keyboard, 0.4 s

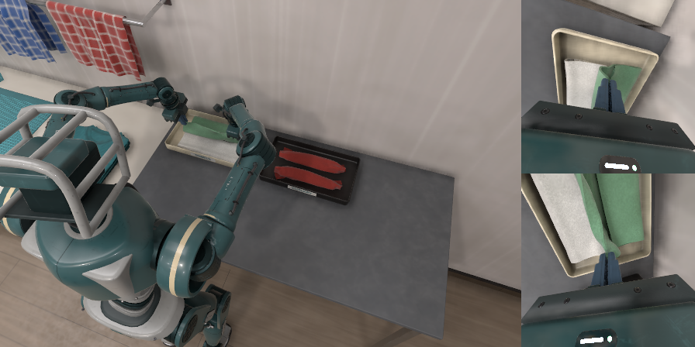R -107 1032 866, 1 98 20, 33 -19 92, 3. L -337 1030 948, 13 98 16, 32 -19 93, 2. Base. Camera 1122, -2 83 56, 100 3 0

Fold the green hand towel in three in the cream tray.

R> d9 f2 w27 i6 l1 x3 L> d10 f2 w28 i5 l3 x2
